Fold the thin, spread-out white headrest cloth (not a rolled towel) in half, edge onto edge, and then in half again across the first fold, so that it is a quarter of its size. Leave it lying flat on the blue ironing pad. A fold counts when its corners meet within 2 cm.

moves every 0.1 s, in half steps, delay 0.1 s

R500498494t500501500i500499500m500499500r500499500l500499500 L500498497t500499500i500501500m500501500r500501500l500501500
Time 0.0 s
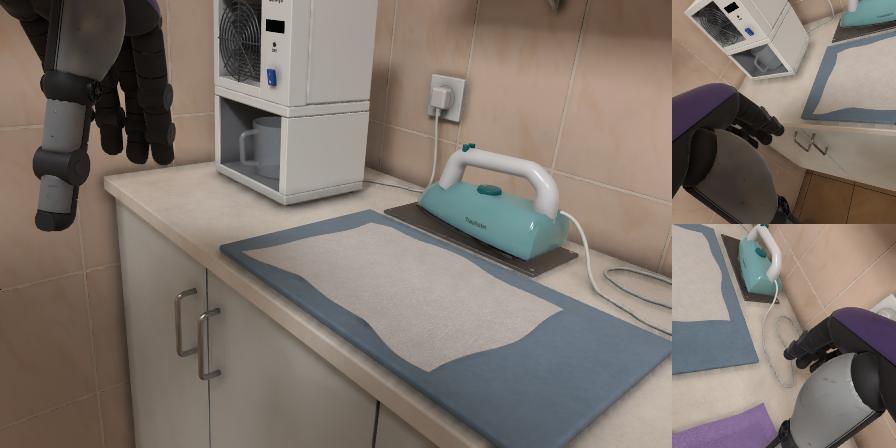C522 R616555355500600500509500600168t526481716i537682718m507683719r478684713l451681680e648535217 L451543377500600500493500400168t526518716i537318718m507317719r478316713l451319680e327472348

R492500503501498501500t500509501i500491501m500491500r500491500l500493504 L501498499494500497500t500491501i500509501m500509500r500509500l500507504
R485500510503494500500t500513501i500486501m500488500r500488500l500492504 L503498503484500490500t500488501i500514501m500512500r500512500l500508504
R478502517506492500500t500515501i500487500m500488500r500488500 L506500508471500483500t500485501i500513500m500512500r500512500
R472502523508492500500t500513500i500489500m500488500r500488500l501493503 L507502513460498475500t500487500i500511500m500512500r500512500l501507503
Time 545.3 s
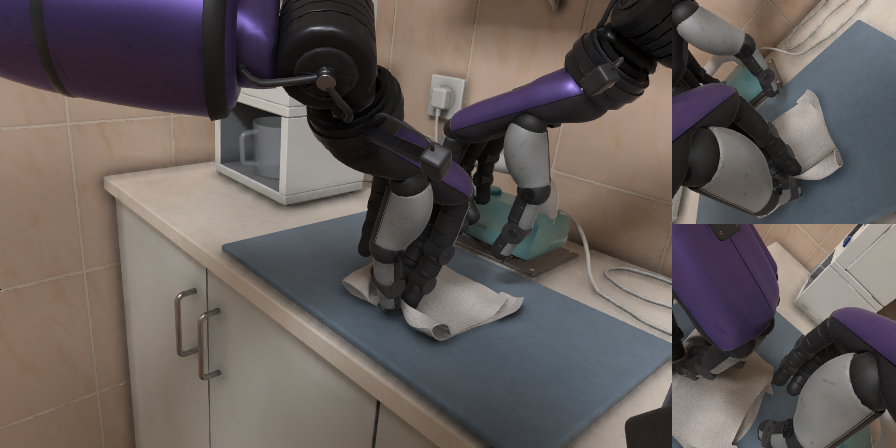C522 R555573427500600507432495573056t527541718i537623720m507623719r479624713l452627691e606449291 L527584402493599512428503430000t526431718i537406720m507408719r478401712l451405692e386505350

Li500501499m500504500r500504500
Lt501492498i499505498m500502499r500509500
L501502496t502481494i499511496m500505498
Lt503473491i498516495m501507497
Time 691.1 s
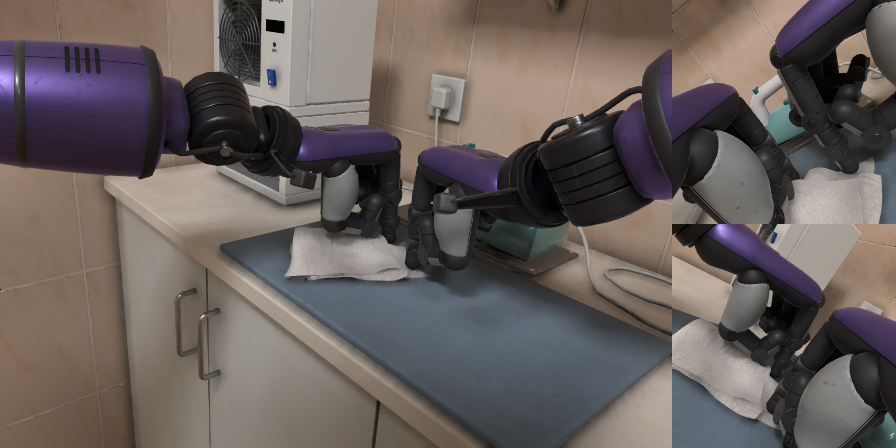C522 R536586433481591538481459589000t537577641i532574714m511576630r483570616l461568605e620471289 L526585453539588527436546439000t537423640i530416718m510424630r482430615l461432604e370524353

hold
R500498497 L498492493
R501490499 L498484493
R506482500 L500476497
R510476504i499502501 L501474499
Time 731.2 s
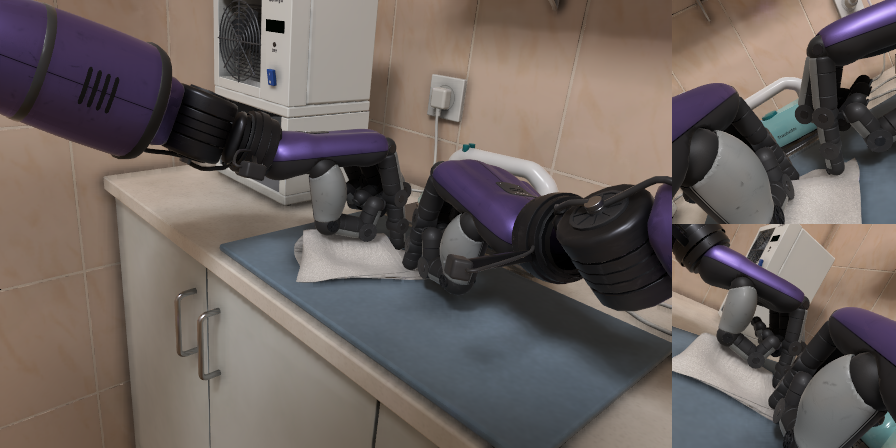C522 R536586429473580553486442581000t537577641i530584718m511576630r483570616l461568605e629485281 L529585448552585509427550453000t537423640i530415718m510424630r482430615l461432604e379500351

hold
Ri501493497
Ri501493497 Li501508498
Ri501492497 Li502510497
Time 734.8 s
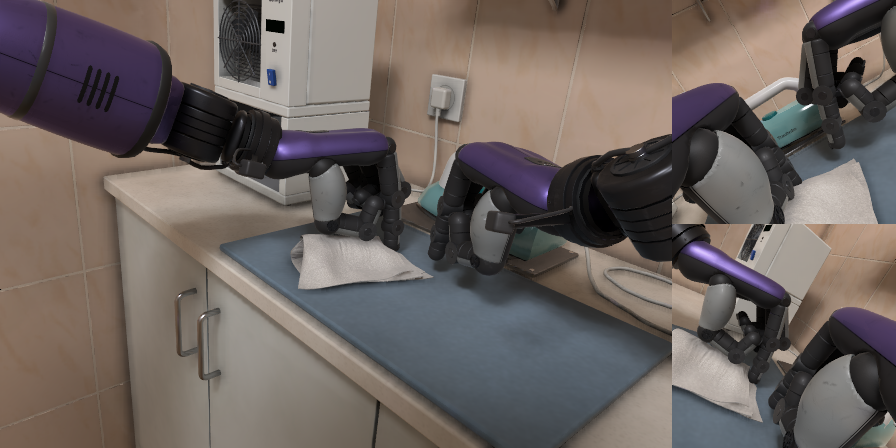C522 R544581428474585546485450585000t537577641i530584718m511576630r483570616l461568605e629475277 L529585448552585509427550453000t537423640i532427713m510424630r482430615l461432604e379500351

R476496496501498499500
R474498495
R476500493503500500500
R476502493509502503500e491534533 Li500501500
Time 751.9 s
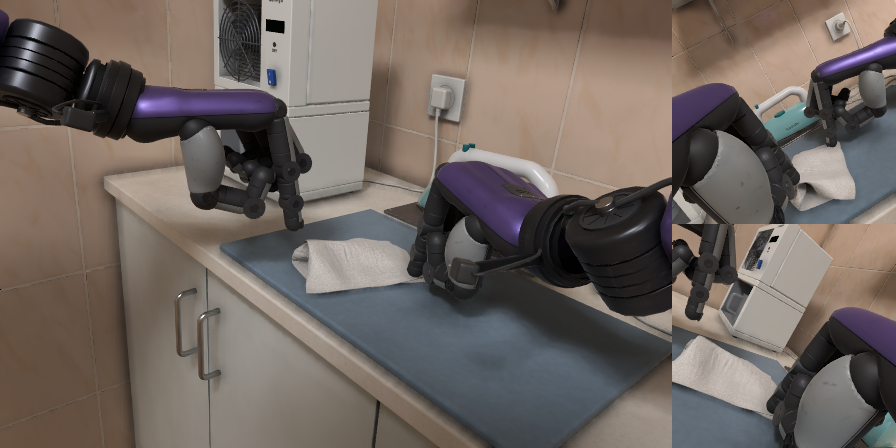C522 R537585426473581553487443581000t536574641i532575715m511576630r483570616l461568605e631486278 L489570425549587509426547452000t537423640i530416718m510424630r482430615l461432604e328479350

Ri499502500 L430488460496498521500
Ri499503501 L427498457495498523500
Ri499504501 L430504454492498523500
Ri499505501 L433510452492498523500
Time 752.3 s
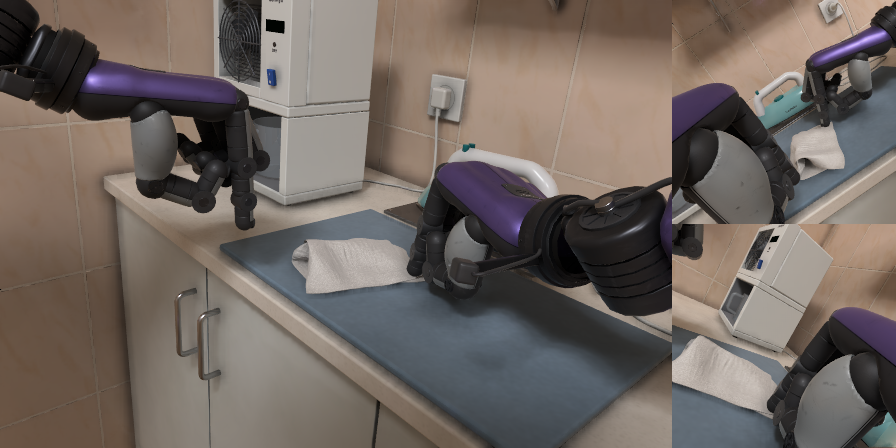C522 R537585426473581553487443581000t536575641i531577716m511576630r483570616l461568605e631486279 L473568417537592509422537449000t537423640i530416718m510424630r482430615l461432604e324460342

Ri498505502 L433514452493498524500
Ri498506502 L433522452493500524500
Ri498506502 L441524457492500523500
Ri498508502 L453524463492500517500
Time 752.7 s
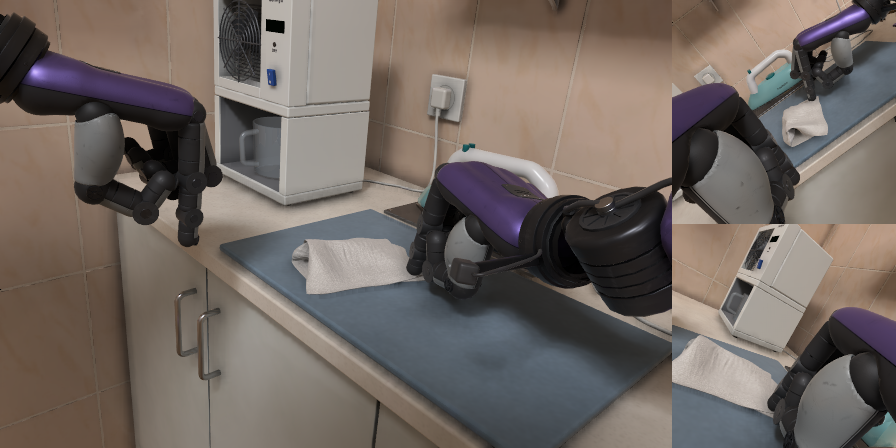C522 R537586426473581553487443581000t537576641i531580717m511576630r483570616l461568605e631486279 L457571407525597507419525446000t537423640i530416718m510424630r482430615l461432604e324442333

Ri498508502 L463520469495500514500e566460483
Ri498508502 L470520474496500513500e558474492
Ri498509503 L477516478496500510500e547486498
L481512482e538494504
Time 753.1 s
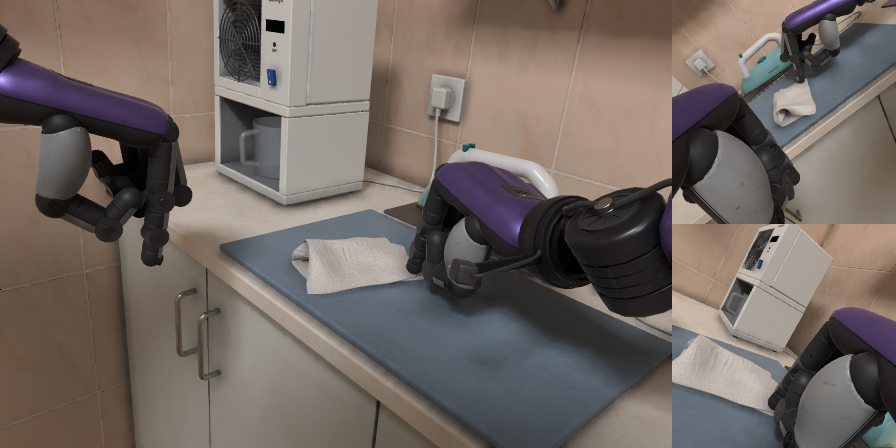C522 R537586426473581553487443581000t537577640i530583717m511576630r483570616l461568605e631486279 L450575401518598505418518445000t537423640i530416718m510424630r482430615l461432604e327434328

Ri498507502 L489506492497502506500e534502508
Le533508512
Ri499501500
Ri499500500
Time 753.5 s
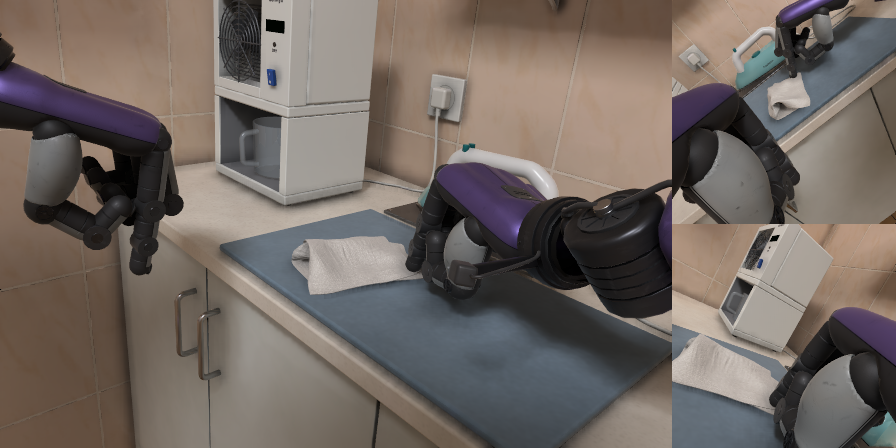C522 R537586426473581553487443581000t537577640i529588719m511576630r483570616l461568605e631486279 L448577399516599503418515445000t537423640i530416718m510424630r482430615l461432604e329432326

Ri499500500
Ri499500500
Ri500498499 L500498497
L500496497
Ri500497499 L499496499
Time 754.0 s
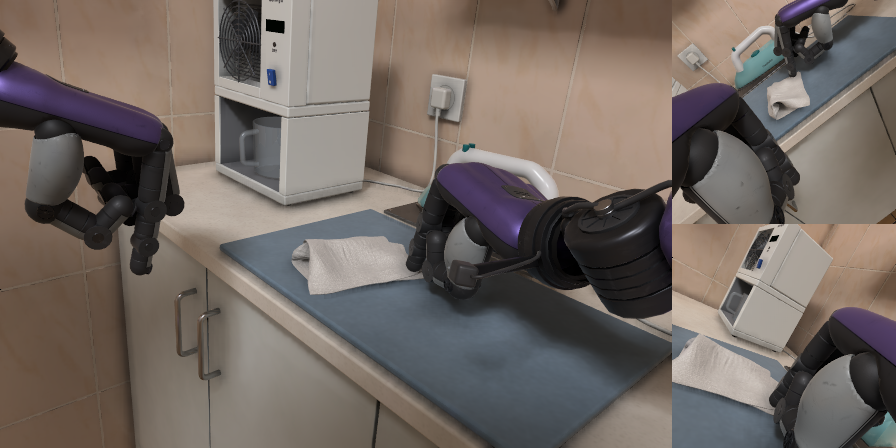C522 R537586426473580553487442581000t537577640i529588719m511576630r483570616l461568605e631486279 L447577399515599503417515445000t537423640i530416718m510424630r482430615l461432604e330431326

Ri500497499
hold
Ri500496499
hold
Li500499500
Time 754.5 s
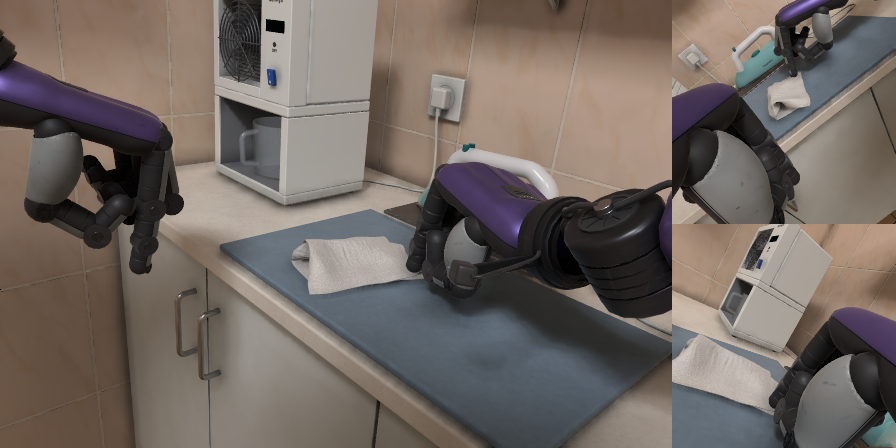C522 R537586426473580553487442581000t537577640i530586718m511576630r483570616l461568605e631486279 L447577399515599503417515445000t537423640i530416718m510424630r482430615l461432604e330431326

Ri500497499
hold
Li500498501
Ri500497498 Li500497501
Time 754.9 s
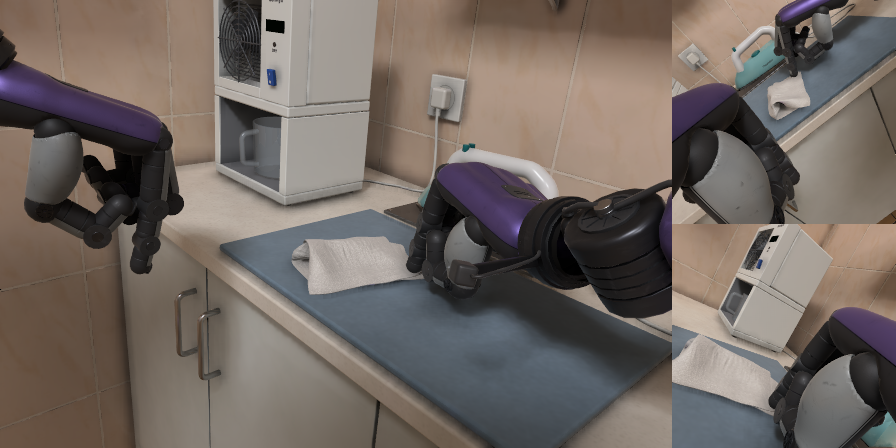C522 R537586426473580553487442581000t537577640i530585718m511576630r483570616l461568605e631486279 L447577399515599503417515445000t537423640i530416718m510424630r482430615l461432604e330431326

Li500499500
Ri500497499 Li500499500
Ri499504501
Ri500496499
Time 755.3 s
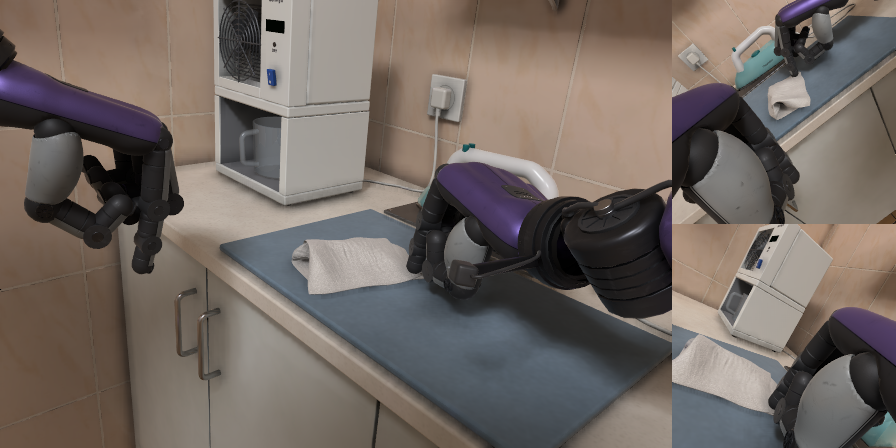C522 R537586426473580553487442581000t537577640i530583717m511576630r483570616l461568605e631486279 L447577399515599503417515445000t537423640i530414718m510424630r482430615l461432604e330431326

Ri501494498 Li500499500
Ri502490496
Ri501493497
Li500499500
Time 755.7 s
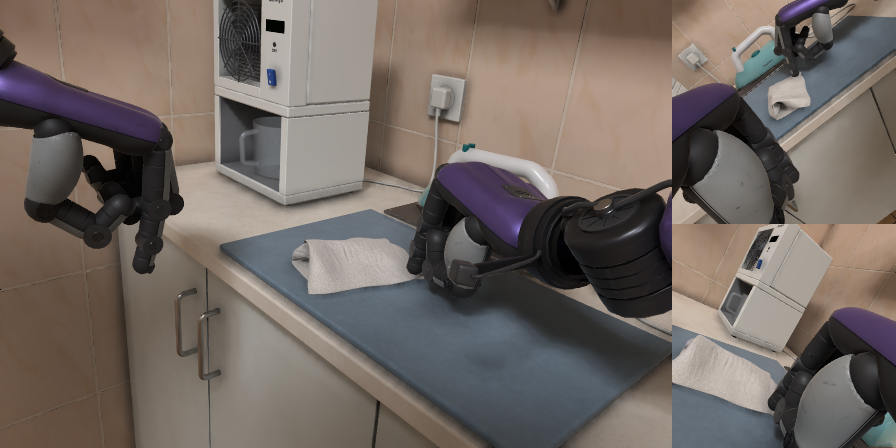C522 R537586426473580553487442581000t537577640i531580716m511576630r483570616l461568605e631486279 L447577399515599503417515445000t537423640i530413719m510424630r482430615l461432604e330431326

Ri501494498 Li500498501
Ri501493497
Ri501495498 Li501492502
Ri501494497 Li501495501
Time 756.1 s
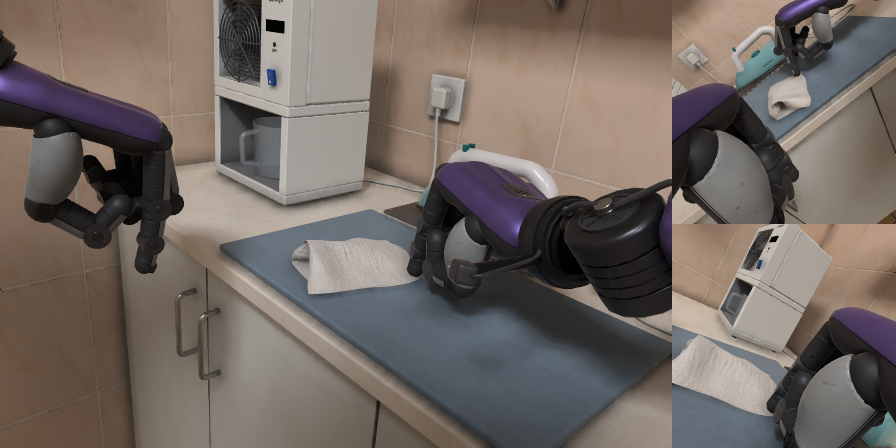C522 R537585426473580553487442581000t537577640i532575715m511576630r483570616l461568605e631486279 L447577399515599503417515445000t537423640i530410720m510424630r482430615l461432604e330431326

Li501494501
Ri501496498 Li502491502
Ri500497499 Li502490503
Ri500498499 Li502489503
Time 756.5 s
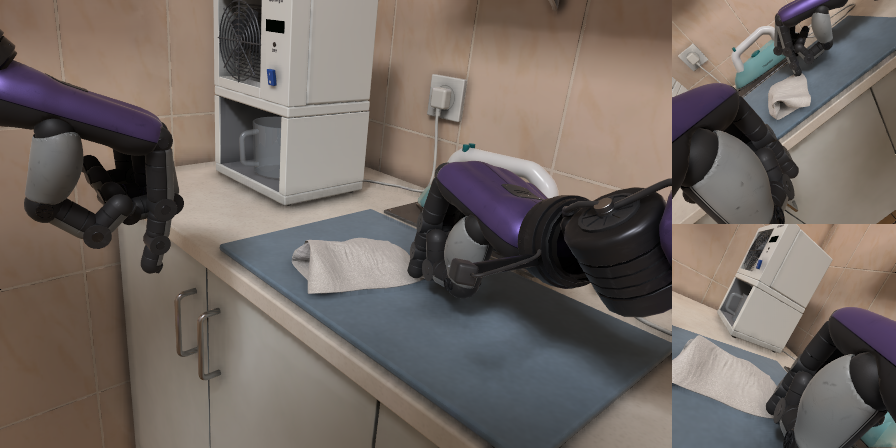C522 R537585426473580553487442581000t537577640i532573713m511576630r483570616l461568605e631486279 L447577399515599503417515445000t537423640i532402721m510424630r482430615l461432604e330431326

Ri500498499 Li503491502
Ri500499499 Li502495501
Ri500499500 Li501495500
Li499488501
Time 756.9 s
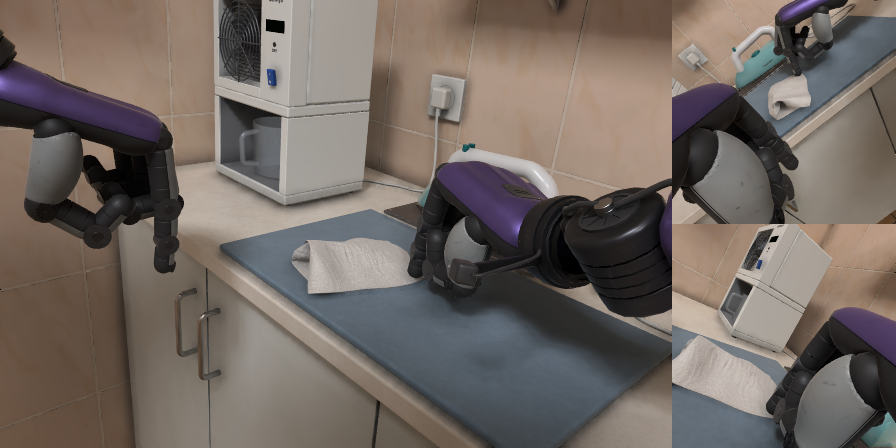C522 R537585426473580553487442581000t537577640i532573713m511576630r483570616l461568605e631486279 L447577399515599503417515445000t537423640i535389724m510424630r482430615l461432604e330431326

Li500488501
Ri500501500 Li501488501
Ri499501500 Li502491501
Ri499505502 Li502491500
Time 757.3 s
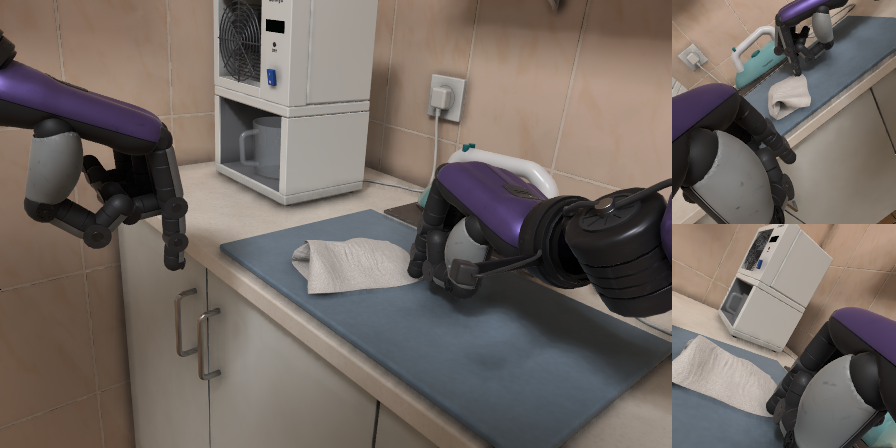C522 R537585426473580553487443581000t537577641i532574714m511576630r483570616l461568605e631486279 L447577399515599503417515445000t537423640i535376725m510424630r482430615l461432604e330431326

Ri499506502 Li501492500
Li501493500
Ri499503501 Li501490500
Li501491500
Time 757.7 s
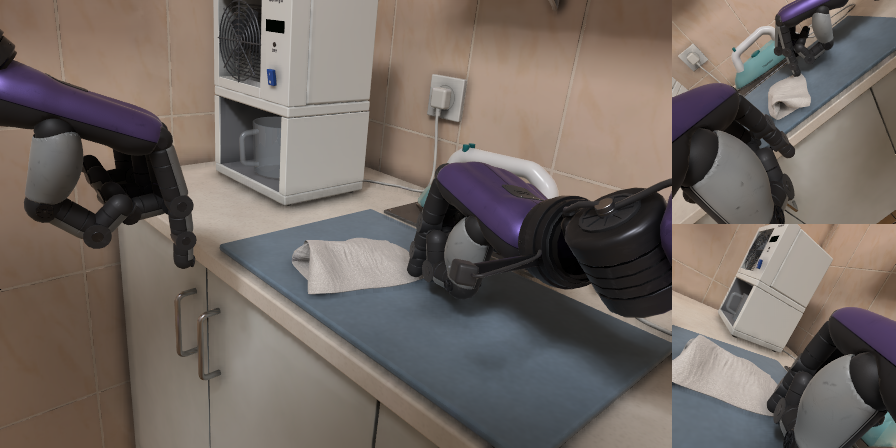C522 R537586426473581553487443581000t537577640i531577715m511576630r483570616l461568605e631486279 L447577399515599503417515445002t537423640i537365726m510424630r482430615l461432604e330431326

Ri499500500 Li500492500
Ri500499500 Li500492499
Ri500499499
Ri500499499 Li500495499
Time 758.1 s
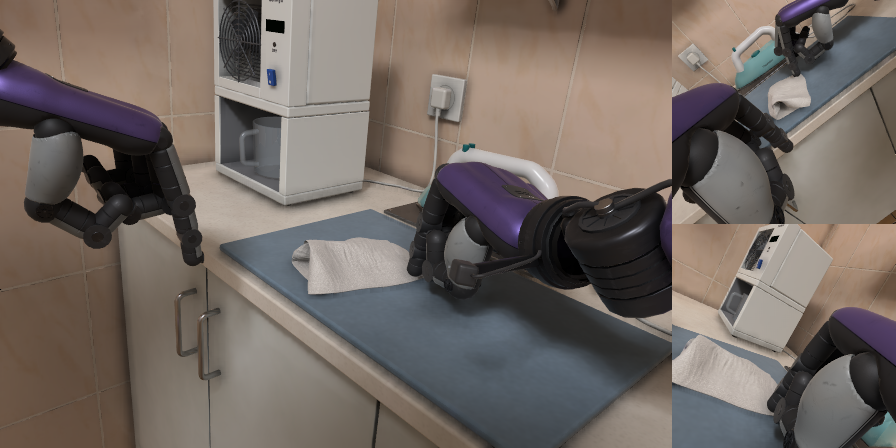C522 R537586426473581553487443581000t537577640i531578715m511576630r483570616l461568605e631486279 L447577399515599503417515445007t537423640i538354726m510424630r482430615l461432604e330431326

Ri500498499 Li501491499
Ri501494498 Li501490499
Ri501492497 Li501491499
Ri501494497 Li500492499
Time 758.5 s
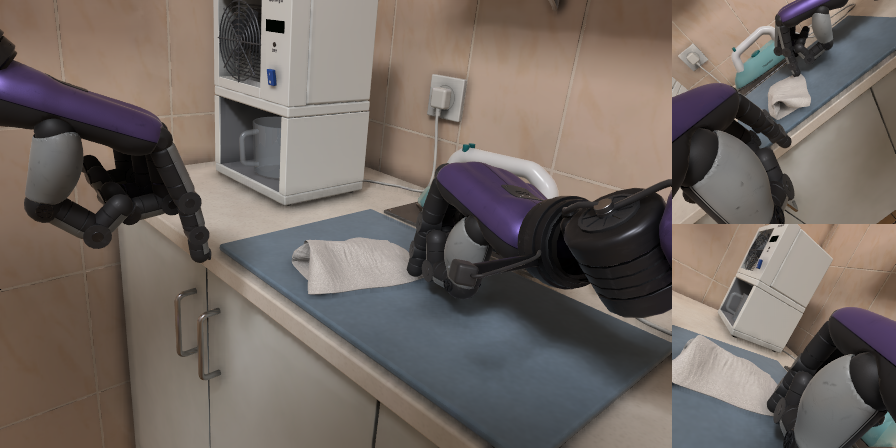C522 R537586426473580553487442581000t537577640i531577715m511576630r483570616l461568605e631486279 L447577399515599503417515445013t537423640i539343724m510424630r482430615l461432604e330431326

Ri501494498 Li500494499
Li500495499
Ri500497499 Li501495499
Ri500497498 Li501495499
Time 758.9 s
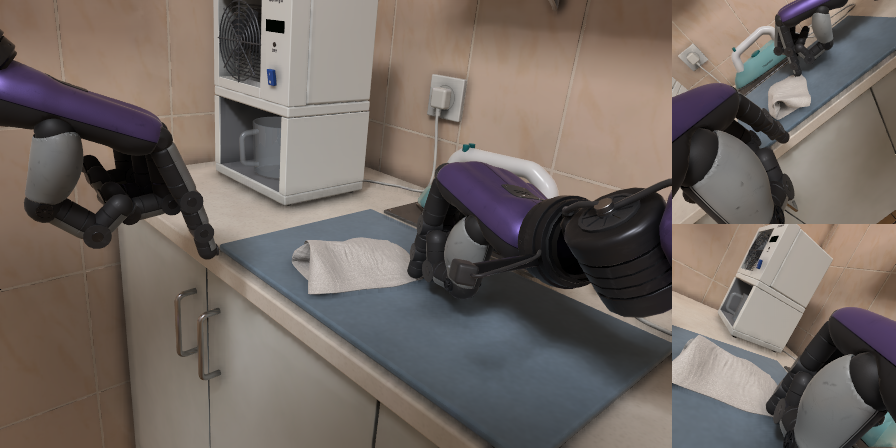C522 R537586426473581553487443581000t536576641i532575715m511576630r483570616l461568605e631486279 L447577399515599503417515445017t537423640i539335723m510424630r482430615l461432604e330431326

Li500495499
Ri500500499 Li500495499
Ri499503501 Li500495499
Li500495499
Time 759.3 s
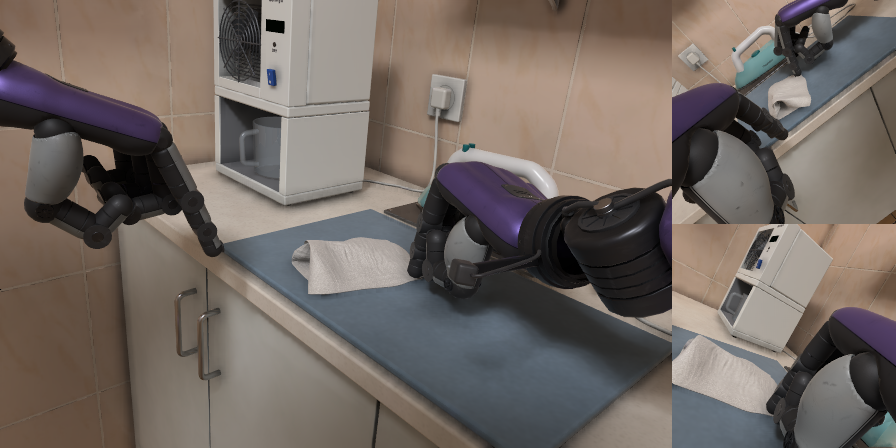C522 R537586426473580553487442581000t537577640i532574714m511576630r483570616l461568605e631486279 L447577399515599503417515445021t537423640i540328721m510424630r482430615l461432604e330431326

Li500495499
Ri499500500 Li500495498
Li501495498
Ri500499500 Li501495498
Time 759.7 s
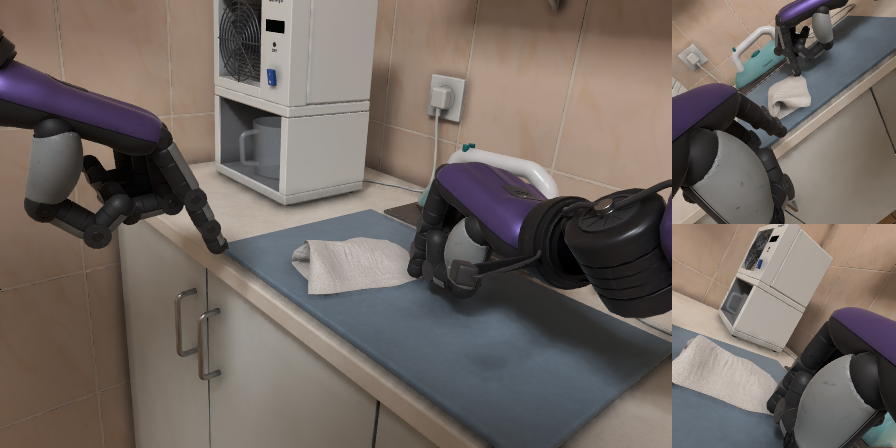C522 R537586426473580553487443581000t537577640i532576714m511576630r483570616l461568605e631486279 L447577399515599503417515445023t537423640i540322720m510424630r482430615l461432604e330431326

Li501495498
Ri500499499 Li500495498
Li500493497
Li500493497
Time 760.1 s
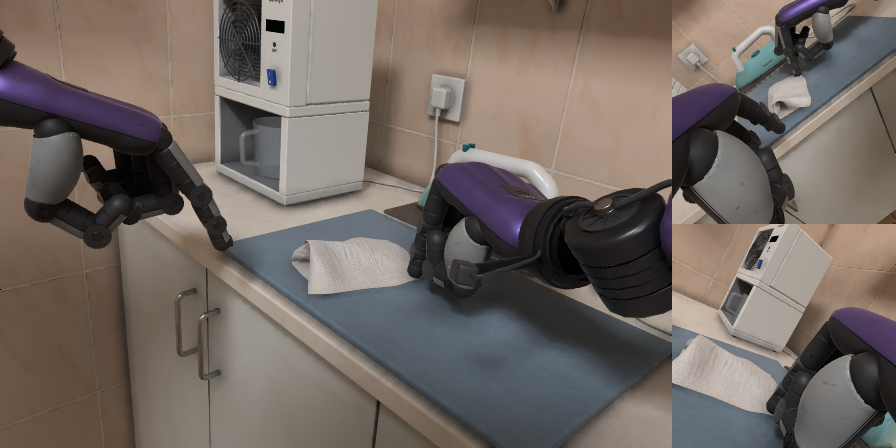C522 R537586426473580553487443581000t537577640i532575714m511576630r483570616l461568605e631486279 L447577399515599503417515445027t537423640i541315717m510424630r482430615l461432604e330431326

Li501492497
Ri500498499 Li501491496
Ri500497499 Li501492496
Ri501496499 Li501493497
